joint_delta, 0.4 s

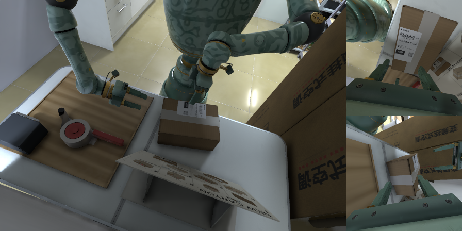R joints 48 70 -114 80 -143 -67 -54, 287 -327 112, 28 90 -34, 10 33 94, 70. L joints 77 -5 -98 86 100 -87 11, 345 -134 207, -4 -16 -99, 96 -30 1, 76. Torso joints 380. Base. Camera 764 -375 723, -52 22 -82, 23 97 12

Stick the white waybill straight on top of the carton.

R498499500498501497500500 L538546517554549475508504 B500500500
